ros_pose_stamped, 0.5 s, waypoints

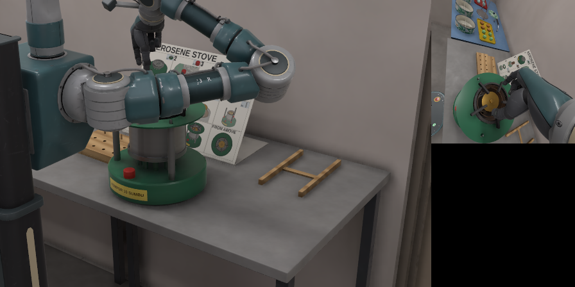R 339 -7 341, -2 -4 -100, 59 81 -4, 45, tips 15 6 125, 15 87 125, 6 44 74, -10 40 66, -22 39 59. Base. Camera -864 -1085 840, 75 53 -40, 58 -81 1
pose: {position: {x: 0.3388, y: -0.0066, z: 0.3409}, orientation: {x: -0.308, y: -0.951, z: 0.020, w: 0.003}}
gripper: {position: 0.0446}
thumb: {thumb_x: 0.0148, thumb_y: 0.0058, thumb_z: 0.1248}
index: {index_x: 0.0150, index_y: 0.0872, index_z: 0.1254}
middle: {middle_x: 0.0061, middle_y: 0.0436, middle_z: 0.0742}
ring: {ring_x: -0.0099, ring_y: 0.0404, ring_z: 0.0661}
little: {little_x: -0.0216, little_y: 0.0390, little_z: 0.0592}
base: {forward: 0.0000, left: 0.0000, turn_left: 0.000}

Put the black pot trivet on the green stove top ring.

pose: {position: {x: 0.3371, y: -0.0076, z: 0.3419}, orientation: {x: -0.308, y: -0.951, z: 0.022, w: 0.005}}
gripper: {position: 0.0447}
thumb: {thumb_x: 0.0147, thumb_y: 0.0060, thumb_z: 0.1248}
index: {index_x: 0.0151, index_y: 0.0867, index_z: 0.1254}
middle: {middle_x: 0.0062, middle_y: 0.0436, middle_z: 0.0746}
ring: {ring_x: -0.0100, ring_y: 0.0407, ring_z: 0.0654}
little: {little_x: -0.0209, little_y: 0.0390, little_z: 0.0590}
base: {forward: -0.0001, left: 0.0001, turn_left: 0.000}
